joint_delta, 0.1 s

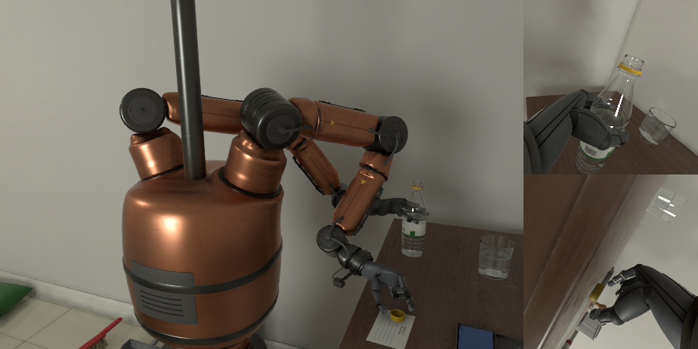R joints 40 84 -23 125 58 -82 -32, 24 -472 24, -79 -45 -43, 50 -87 0, 32, tips 13 9 105, 13 70 106, 5 37 63, -9 34 56. L joints -50 108 1 53 158 38 -104, 348 -478 113, -29 -90 -34, -95 31 -1, 44, tips 13 -15 104, 18 -72 106, 4 -71 105, -11 -74 102. Torso joints 243. Camera -902 -571 617, 87 39 -30, 40 -91 -3

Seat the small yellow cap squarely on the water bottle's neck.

R504509499490499501501499t500500500i500500500m500500500r500501500 L500499500501500500500485t500478495i500504500m500512498r501506500
